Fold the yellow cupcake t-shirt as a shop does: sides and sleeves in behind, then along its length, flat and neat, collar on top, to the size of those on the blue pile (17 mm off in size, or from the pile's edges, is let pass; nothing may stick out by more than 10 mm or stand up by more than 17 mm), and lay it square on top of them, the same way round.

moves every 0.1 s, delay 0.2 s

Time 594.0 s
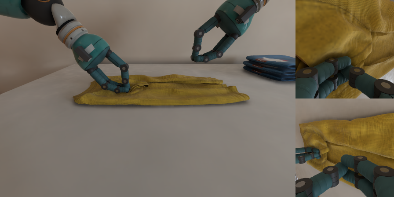C529 R534514336436577500577564500000t500495644i512503646m488503646e618469278 L484533325564577500577436500000t500503645i512500645m488501645e387471284 E500529

R505497500502492498500 L501498500
R506497499502491497500 L501495501
R506497499502490497500m500501500 L500492501
R506497499502490497500 L500490501
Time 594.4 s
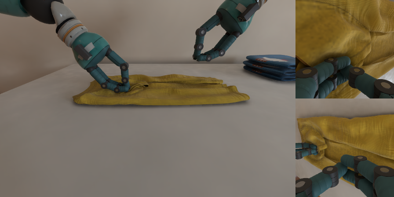C529 R535513336438578495578563507000t500495644i512503646m488503646e617468278 L484532325564577500577436501000t500503645i512499646m488499646e387471283 E500529

R506497498502490496500 L500489501
R506497498503489496500 L500488501
R507497498503488496500 L500488501
R507496498502488496500 L501488501
